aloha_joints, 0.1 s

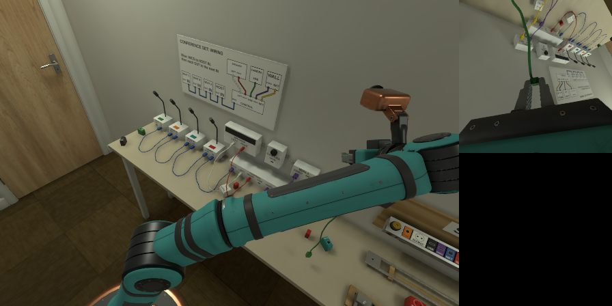R joints 36 15 52 52 103 -72, 723 -275 503, 46 61 -65, -80 61 0, 16. Base. Camera 180 -367 880, 53 54 -65, 74 -67 5
[0.632, 0.265, 0.914, 0.900, 1.806, -1.258, 0.14, 0.000, 0.000, 0.000]

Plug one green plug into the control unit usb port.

[0.573, 0.223, 1.032, 0.897, 1.840, -1.384, 0.00, 0.000, 0.000, 0.000]
